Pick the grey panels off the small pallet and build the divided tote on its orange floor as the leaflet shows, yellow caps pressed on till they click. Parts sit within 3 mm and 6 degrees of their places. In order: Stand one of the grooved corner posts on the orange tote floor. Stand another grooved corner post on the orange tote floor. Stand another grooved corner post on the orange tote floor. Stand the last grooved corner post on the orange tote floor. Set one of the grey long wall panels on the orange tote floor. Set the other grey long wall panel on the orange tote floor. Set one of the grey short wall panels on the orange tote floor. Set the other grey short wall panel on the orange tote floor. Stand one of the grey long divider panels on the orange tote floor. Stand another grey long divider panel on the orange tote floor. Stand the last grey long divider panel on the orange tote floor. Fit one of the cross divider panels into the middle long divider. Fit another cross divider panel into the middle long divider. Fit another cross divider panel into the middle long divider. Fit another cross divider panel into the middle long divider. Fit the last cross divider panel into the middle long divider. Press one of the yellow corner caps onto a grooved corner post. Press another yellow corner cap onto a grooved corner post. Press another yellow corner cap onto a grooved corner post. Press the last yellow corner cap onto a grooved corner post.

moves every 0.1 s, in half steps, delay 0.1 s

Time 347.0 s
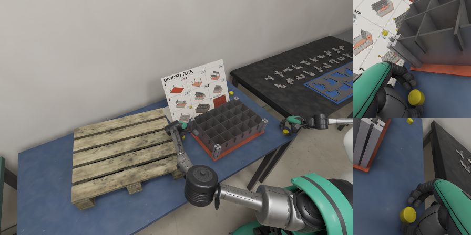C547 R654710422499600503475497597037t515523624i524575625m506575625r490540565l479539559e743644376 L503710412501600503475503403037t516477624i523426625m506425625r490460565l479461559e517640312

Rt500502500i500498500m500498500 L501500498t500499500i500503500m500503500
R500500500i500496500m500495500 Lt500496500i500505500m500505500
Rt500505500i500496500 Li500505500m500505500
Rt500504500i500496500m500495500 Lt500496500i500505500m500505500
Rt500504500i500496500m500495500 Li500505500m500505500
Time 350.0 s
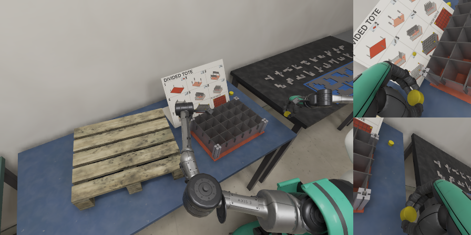C547 R640673423499600503496497600022t516528624i523565625m506565625r490542556l478542551e727629385 L510675407501600503499503400022t516474624i524437625m506437625r490457556l478458551e516631299

R416506504500534500500 L538498473500460500500
R426512502503530499500 L539498471500460500500
R446526502503522499500 L538498473500460500500
R465536501502514501500 L538500473500460500500
R486528501 L540500474498460499500e503492499
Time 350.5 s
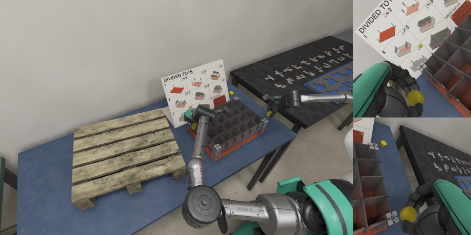C547 R620676424500600504524496597022t516528624i523565625m506565625r490542556l478542551e700628393 L520674401499600503533503406022t516474624i524437625m506437625r490457556l478458551e515633293

R496512500500502500500 L540498474498462499500e503484504
L538496473500462500500
L536500472500460500500
L538500473498460499500
L538500473498460499500
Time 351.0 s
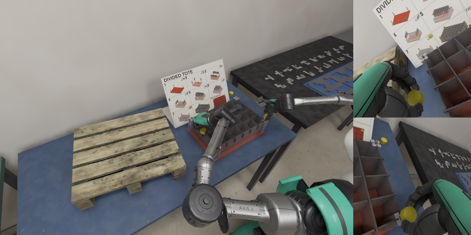C547 R618680424500600503527497596022t516528624i523565625m506565625r490542556l478542551e697630393 L530674394499600503564503423022t516474624i524437625m506437625r490457556l478458551e516630294

R502498501 L538500473498460499500
L537500475500462500500
L537502475498462499500
Rt500521493r500501500 L537504475498462499500
L534508475498464499500
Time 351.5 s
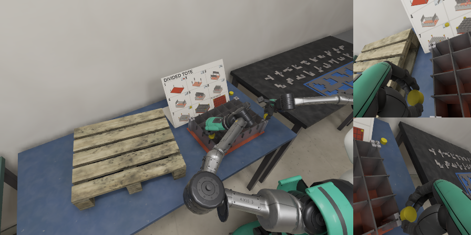C547 R618680424500600504527497596022t516528624i523565625m506565625r490542556l478542551e697630393 L539674387498600502586503449022t516474624i524437625m506437625r490457556l478458551e517626301

L530512478498468499500e512480536
L524524481498476499500e511482529
L518532487500482500500e507492524
L510524494
L504510497498496499500
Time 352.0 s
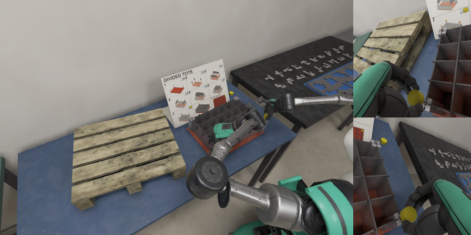C547 R618680424500600503527497596022t515528624i523565625m506565625r490543556l478542551e697630393 L546679382498600501596502473022t516474624i524437625m506437625r490457556l478458551e519622309

hold
Lt500479494
hold
L499508502501500503500
L501516503
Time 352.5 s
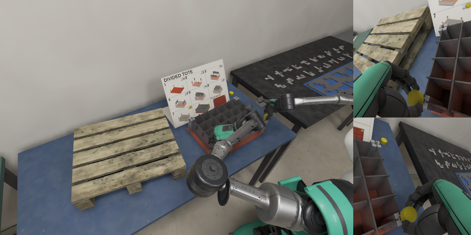C547 R618680424500600503527497596022t515528624i523565625m506565625r490543556l478542551e697629393 L547680382498600500597502475022t515474624i524438625m506436625r490457556l478458551e520622310

L502520501
L500518500
L498516499
L500516500
L500514500
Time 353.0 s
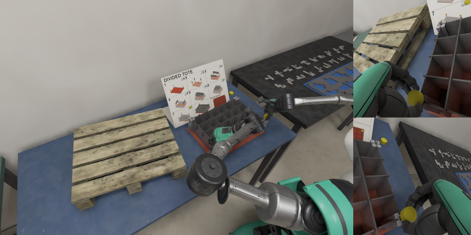C547 R618680424500600504527497596022t515528624i523565625m506565625r490543556l478542551e697629393 L547685382497600501597503475022t515474624i524438625m506436625r490457556l478458551e520623311

L500512500
L501512498
L501516498500500500500
hold
hold
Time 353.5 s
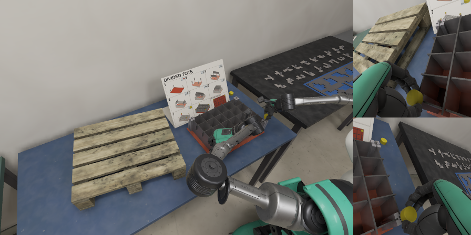C547 R618680424500600504527496596022t515528624i523565625m506565625r490543556l478542551e697629393 L546687382496600501597504475021t514473624i524438625m506436625r490457556l478458551e519624312

L500502500t504480494
L501494498
L500492500
hold
hold
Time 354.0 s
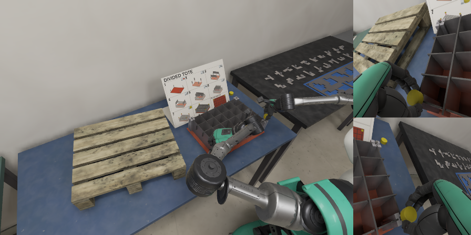C547 R618680424500600503527497596022t515528624i523565625m506565625r490543556l478542551e697630393 L546686382497600501597503475022t514473624i524438625m506436625r490457556l478458551e519624312

hold
R500508500
R500518500
R500522500
R501520498
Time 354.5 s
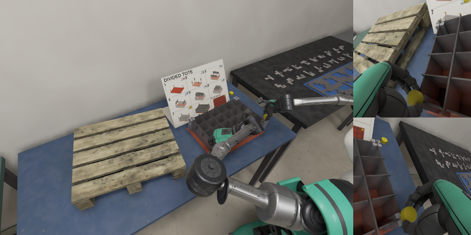C547 R618682425500600504527497596022t515528624i523565625m506565625r490543556l478542551e697630393 L546686382497600501597503475022t514473624i524438625m506436625r490457556l478458551e519624312

R501518498
R501516498
R500512500 Lt504479494i497511496
R500512500
R500514500t502520493
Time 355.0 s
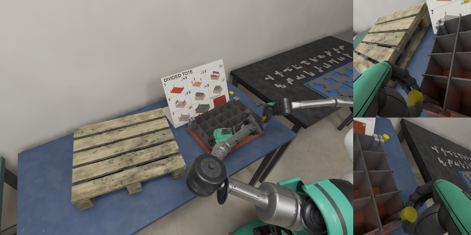C547 R618686424500600504527496596022t514528624i523565625m506565625r490543556l478542551e697632393 L546686382497600501597503475022t515473624i524438625m506436625r490457556l478458551e519624312

R501518498
R500516500499500502500
hold
R501514498
hold
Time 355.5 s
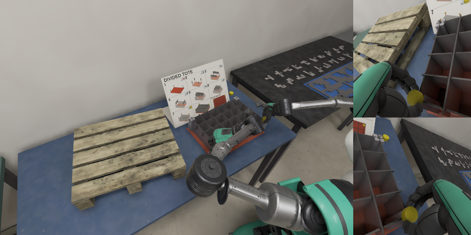C547 R618686425499600504527496596021t514528624i523564625m505564625r490543556l478542551e697632393 L546686382497600501597503475022t515473624i523437625m506436625r490457556l478458551e519624312

R500512500t504521494i499492498
R500502500
R501494498
R500494500
R500494500
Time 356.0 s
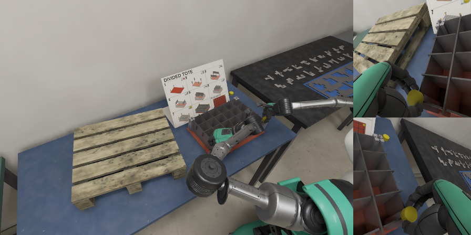C547 R618686424500600504527497596022t515528624i524565625m506565625r490543556l478542551e697632393 L546686382497600501597503475022t515473624i523437625m505436625r490457556l478458551e519624312

hold
hold
L501498498
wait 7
Rt502515496i499493498m500492497 Lt501486496i499508497m500507497
Rt501504499i500498499m500498499 L500496500t500496499i500502499m500502499
Rt500499500i500501500m500501500 L500494500t500501500i500499500m500499500
Rt500499500i500502500m500501500 Lt500501500i500499500m500499500
Rt500499500i500502500m500502500 Lt500501500i500498500m500498500
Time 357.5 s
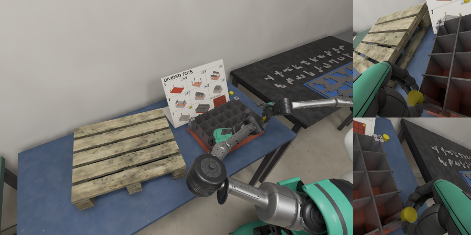C547 R618686425499600504527497596024t515526624i524565625m506566626r490543556l478542551e697632393 L546686382497600501597503475024t515475624i523436625m505435626r490457556l478458551e519624311

Rt500499500i500503500m500502500 Lt500502500i500498500m500498500
Rt500495499i500506500m500507499r500499502l500499501 Lt500505500i500493500m500493500r500501502l500501501
Rt500495500m500506500r500497503l500498504 Lt500506500i500492500r500502504l501502503
Ri500504500r500497504l501497504 Lt500502500m501495500r500503505l501502506
Rm501501500r500499506l501499505 Lr500501506l500500504
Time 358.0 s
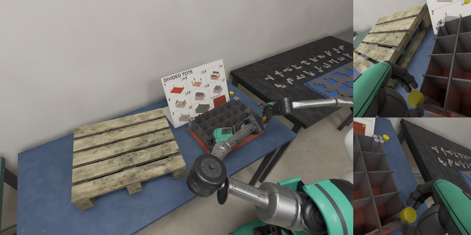C547 R618685425499600504527497596036t514521624i524572625m506572625r490542558l478541553e697632393 L546686382497600501597503475037t515480624i523429625m505428626r490458558l478459552e519624312

R499494497t501497500i500503500m501503500r500500505 L501494498t500501500i501498500m501497500l500500502
R499474497t501495500i500505500m500505500r500500504l500500503 L501474498t500505500i501495500m500495499r500499503l500500502
R500452500 L500454500r500500502
R502442501r500500502l500500502 L500442500i500497500m500497500r500500502
R501446498m500501500 L501446498l501500501
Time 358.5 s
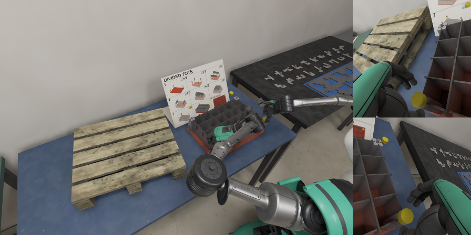C547 R618681424499600504527497596047t515516624i524577625m506578626r490540565l478539558e697630393 L546681382497600501597503475047t515484624i524422625m506422625r490459564l478460558e519623311

R500468500 L501466498r500501501
R500488500
Ll500501501
hold
hold
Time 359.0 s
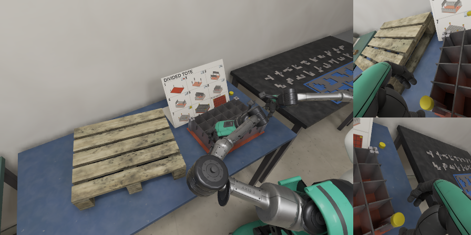C547 R618674424499600504527497596048t515515624i524578625m506579626r490540566l478539560e697627393 L547674382497600501597503475049t515485624i524422625m506421625r490460566l479460559e520621310

B504506500
B510515500
B518525500
B524534501
B529542501
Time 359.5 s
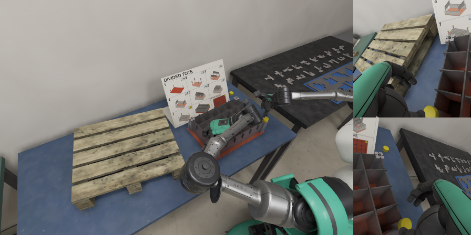C547 R610673427499600504527497596048t515515624i524578625m506579626r490540566l478539560e691627395 L539673385497600501597504475049t515485624i524422625m506421625r490460566l478461559e513621312

B533547500
B536551500
B537553500
B537553500
B536550501
